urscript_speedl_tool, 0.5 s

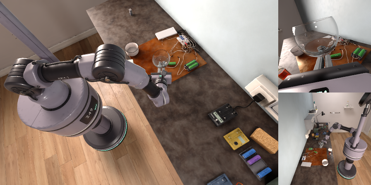R 47 730 515, 10 34 93, 99 -5 -9, 7. Camera 1586, -11 90 42, 99 12 0

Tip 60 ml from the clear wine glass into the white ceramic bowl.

speedl(in_tool([0.055, -0.073, 0.162, 0.33, 0.07, -0.62]), a=5)
rq_move(255)
